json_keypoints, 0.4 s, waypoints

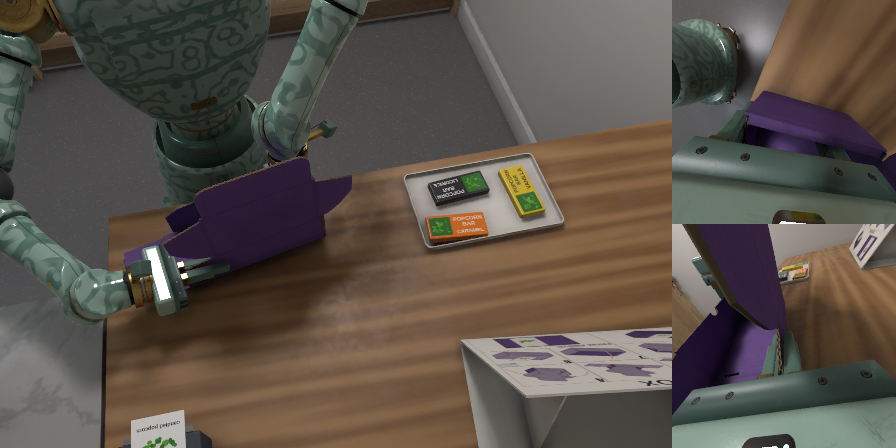R 584 -83 47, 0 97 -23, 100 0 0, 3. L 497 92 33, -1 5 -100, 100 3 -1, 76. Base. Camera 1046 -54 876, -47 19 -86, 40 92 -2
{"right": {"points": [583.6, -199.8, 75.4, 572.3, -83.1, 47.3, 594.9, -83.2, 47.2]}, "left": {"points": [498.9, 86.0, 153.0, 545.2, 93.4, 32.6, 449.1, 91.0, 33.9]}, "base": [0.0, 0.0, 0.000]}

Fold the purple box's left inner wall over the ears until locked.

{"right": {"points": [584.3, -201.5, 75.8, 573.5, -85.3, 46.2, 593.5, -85.2, 46.1]}, "left": {"points": [497.5, 89.6, 154.6, 543.5, 96.0, 34.0, 447.6, 98.6, 35.7]}, "base": [0.0, 0.1, 0.000]}
